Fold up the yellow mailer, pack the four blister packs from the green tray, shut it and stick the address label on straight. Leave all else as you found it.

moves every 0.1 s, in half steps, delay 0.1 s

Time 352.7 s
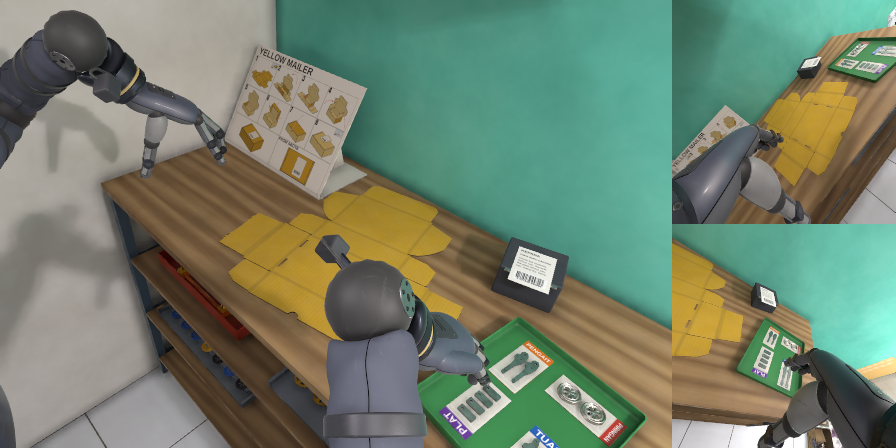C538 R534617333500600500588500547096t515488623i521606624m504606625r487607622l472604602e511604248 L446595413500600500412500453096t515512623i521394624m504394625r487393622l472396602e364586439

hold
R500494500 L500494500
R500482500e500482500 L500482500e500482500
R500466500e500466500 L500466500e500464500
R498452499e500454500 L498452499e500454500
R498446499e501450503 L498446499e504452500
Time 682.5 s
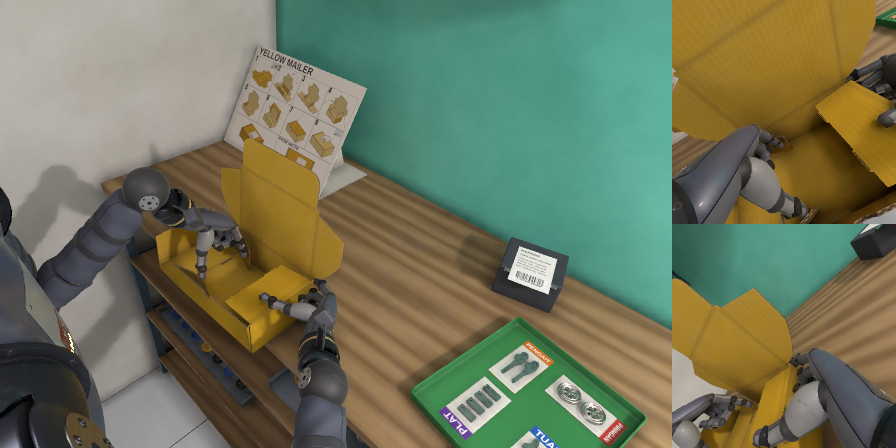C538 R490652401429512569570512570068t523491623i515605623m506544574r490541567l478539559e501649271 L455654419509599487433496426055t515501625i515406627m506456571r490459563l479460557e376658391

Rt485502499 Lt500496500i500503500
Lm500500497r500500497l501499498
Lt500503499i500496499m500500497l500499498
Rt487502500m500500501 Lt500505500i500495500m500500498r500499499
Lt500505500i500495500m500500501
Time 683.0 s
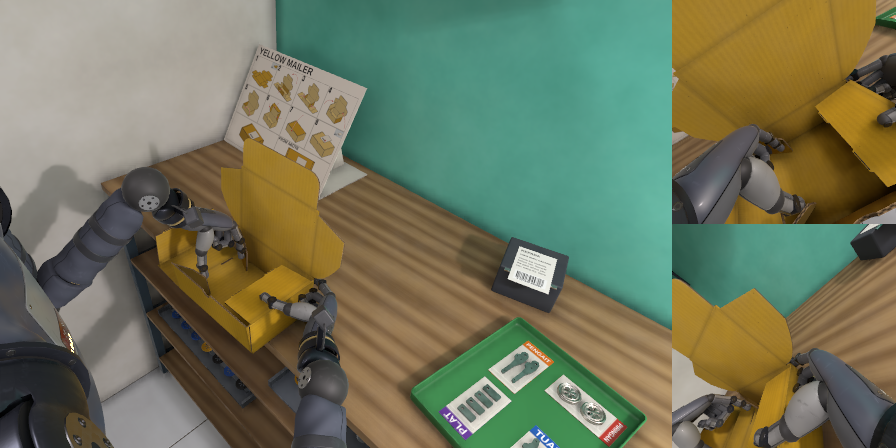C538 R490652401429512569570512570068t522492623i515605623m506544574r490541567l478539559e501649271 L455654419509599487433496426049t515497625i515409627m506456567r490459560l479460554e376658391

Lt500504499i500496499m500500502r500500501l501501501
Rt486503500m499499501 Li500498499m500500503r500500502l501501502
Lt501497500i501503500
Lt501495501i501506501m500500499r500499499l500499499
Rt485502499 Lt501498501i501503501m500500497r500500497
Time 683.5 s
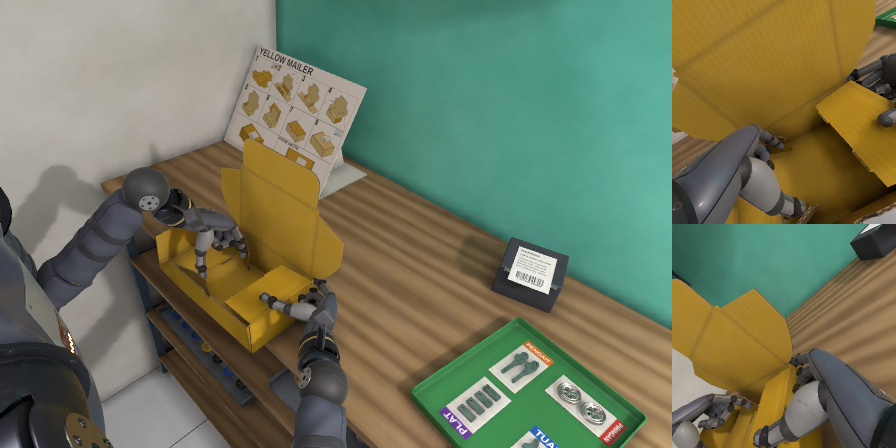C538 R490652401429512569570512570068t523491623i515605623m505543575r490541567l478539559e501649271 L455654419509599487433496426052t515499625i515407627m507456569r490459561l479460556e376658391

Lt501502500i500498500r500499497
Lt500505499i499495499r500500499
Rt487502500m501500500 Lt500505499m500500501r500500501
Rm501501500 Lt500504499i500496499m500500502r500501502l500501501
Rt486503500 Lt500503499m500500503r500501503l500501502
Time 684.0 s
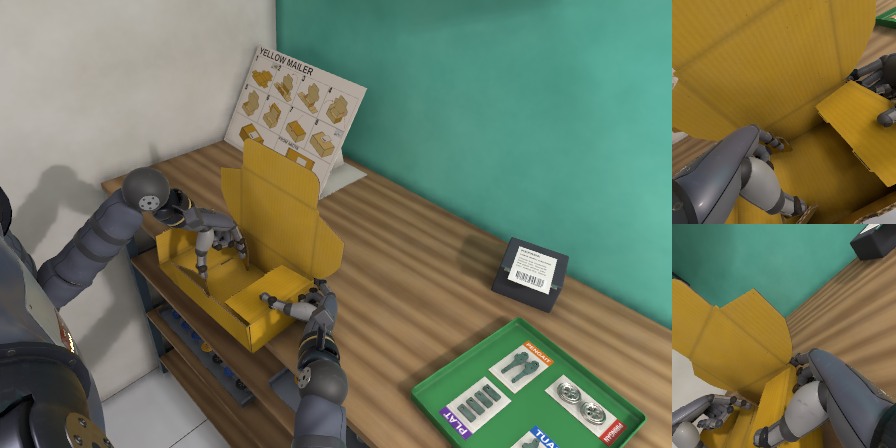C538 R490652401429512569570512570068t523491623i515605623m506543574r490541567l478539559e500649271 L455654419509599487433496426054t515500625i515406626m507456568r490459560l478460554e376658391

Lt500503500i500497500m500500503
Lt500503500r500500502l501500502
Rt485502500 Lm500500502r500500502
Lt500499500i500501500
Lt500493501i500506501m499500500r499500500
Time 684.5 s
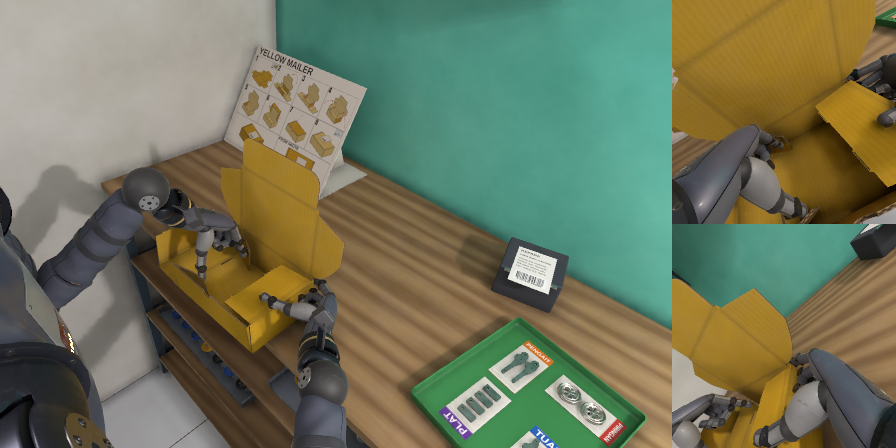C538 R490652401429512569570512570068t523491623i515605623m506544574r490541567l478539559e500649271 L455654419509599487433496426057t515503625i515404627m507456571r491459563l479460557e376658391

Rt485502499 Lt501486501i501513501m500500497r499499498l500500498
Rt485503499 Li501512501r500500497
Rt486503499 Lt500496500i500504500m500500497r500500497l500500498
Lt500505500i500495500m500500497r500499497l500499498
L501502502t500509499i500491499m500500497r500499497l500499498
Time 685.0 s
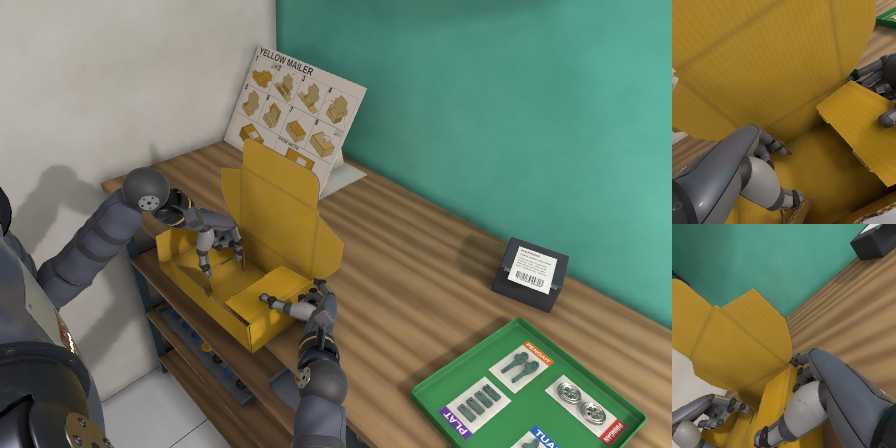C538 R490652401429512569570512570069t522491623i515605623m506544574r490541567l478539559e500649271 L455654419509599487433496426038t515490626i515417628m506456568r490459560l479460555e376658391

Rt490501500 Lt500509499i500491499m500499498
Rt489501500 Lt500507499i500493499r500499500
Rt488501500 Lt500506499i500495499m500500502r500500502l501500501
Li500496499m500501503r500501503l501501502
Rm500499501 Lt500504500m500501504r500501503l500501503
